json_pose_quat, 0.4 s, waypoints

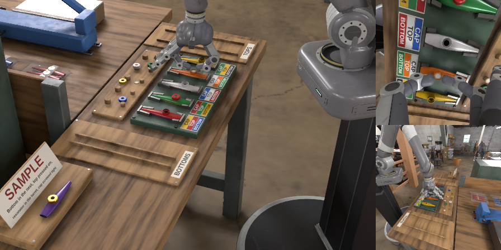R 406 -290 29, 2 -1 -100, 92 -39 2, 15, tips 0 -21 158, 30 123 159, 0 18 160, -30 122 160. Base. Camera 790 1213 976, -19 -78 -60, -97 23 1
{"arm": {"position": [0.406, -0.290, 0.029], "rotation": [0.008, 0.834, 0.552, 0.006], "gripper": 0.015, "thumb": [0.000, -0.021, 0.158], "index": [0.030, 0.123, 0.159], "middle": [0.000, 0.018, 0.160], "ring": [-0.030, 0.122, 0.160]}, "base": [0.000, 0.000, 0.000]}

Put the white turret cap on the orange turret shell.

{"arm": {"position": [0.411, -0.293, 0.049], "rotation": [0.008, 0.816, 0.578, 0.007], "gripper": 0.026, "thumb": [0.000, -0.025, 0.158], "index": [0.030, 0.125, 0.157], "middle": [0.000, 0.024, 0.160], "ring": [-0.030, 0.124, 0.157]}}
